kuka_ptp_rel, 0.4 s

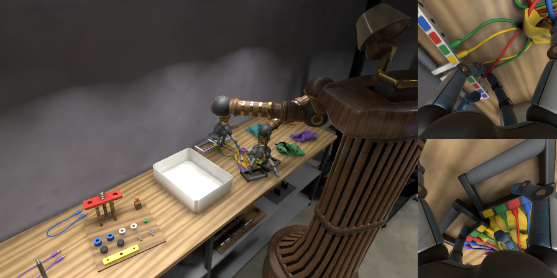R joints -18 79 -113 86 79 -67 81, 400 306 18, 0 0 -100, 88 47 0, 163, tips 0 -148 155, 80 0 179, 0 34 132, -84 -3 179. L joints 64 88 -118 94 84 -62 78, 648 489 57, 2 3 -100, -69 -73 -3, 163, tips 0 148 155, 16 0 179, 0 -34 132, -11 0 177. Torso joints 398. Base. Camera -901 1089 1170, 80 -26 -54, -28 -96 5

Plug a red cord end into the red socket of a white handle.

R: PTP_REL {A1 -1.52, A2 -0.68, A3 0.87, A4 -4.22, A5 1.00, A6 -0.06, A7 -2.87}
R: GRIP(162.7)
R: SET_index({index_x -1.1, index_y 0.2, index_z -1.1})
R: SET_ring({ring_x 7.6, ring_y 6.6, ring_z -1.0})
L: PTP_REL {A1 2.21, A2 -0.24, A3 -0.97, A4 1.55, A5 -3.68, A6 0.55, A7 12.45}
L: GRIP(162.9)
SET_torso({t1 4.1})
